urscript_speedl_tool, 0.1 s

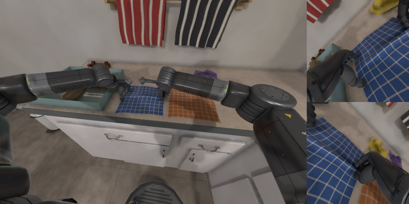R 44 409 460, 1 100 1, 8 -1 100, 18, tips 15 33 124, 21 65 125, 4 66 125, -12 62 122, -28 63 109. L -172 405 480, 1 100 3, -19 3 -98, 80, tips 15 1 124, 21 -94 125, 4 -95 125, -12 -95 122, -28 -96 106. Base. Head 8 42. Camera 424, 0 70 72, 100 0 0

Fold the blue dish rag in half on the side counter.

speedl(in_tool([-0.001, 0.001, 0.009, 0.00, 0.00, 0.00]), a=5) # right
rq_move(231) # right
set_thumb([0.005, 0.051, -0.015]) # right
set_index([0.000, -0.026, -0.005]) # right
set_middle([0.000, -0.017, -0.006]) # right
set_ring([0.000, 0.000, 0.000]) # right
set_little([0.000, 0.000, 0.000]) # right
speedl(in_tool([0.001, 0.001, 0.017, 0.00, 0.00, 0.00]), a=5) # left
rq_move(42) # left
set_thumb([0.000, 0.000, 0.000]) # left
set_index([0.000, 0.000, 0.000]) # left
set_middle([0.000, 0.000, 0.000]) # left
set_ring([0.000, 0.000, 0.000]) # left
set_little([0.000, 0.000, 0.000]) # left
set_base([0.000, 0.000, 0.00])
set_head([0.00, 0.00])
